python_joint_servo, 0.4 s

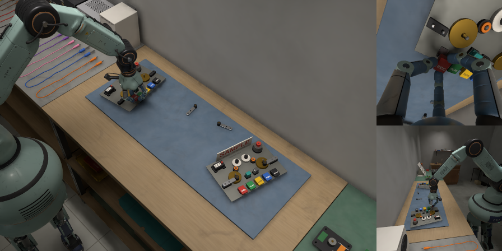R joints 99 45 96 10 36 -26, -99 -548 909, 0 -7 -100, 15 -99 7, 23, tips 0 -12 145, 22 12 145, -19 10 146. Torso joints 310. Base. Camera -1022 118 2085, 43 -47 -77, -72 -69 2
arm.servo_j([1.735, 0.783, 1.681, 0.178, 0.629, -0.450])
arm.gripper.move(0.023)
arm.move_thumb(0.000, -0.012, 0.145)
arm.move_index(0.022, 0.012, 0.145)
arm.move_middle(-0.019, 0.010, 0.146)
torso.move(0.310)
base.move(0.000, 0.000, 0.000)

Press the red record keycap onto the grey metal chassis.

arm.servo_j([1.738, 0.793, 1.670, 0.177, 0.647, -0.461])
arm.gripper.move(0.008)
arm.move_thumb(0.000, -0.005, 0.141)
arm.move_index(0.009, 0.006, 0.140)
arm.move_middle(-0.007, 0.004, 0.140)
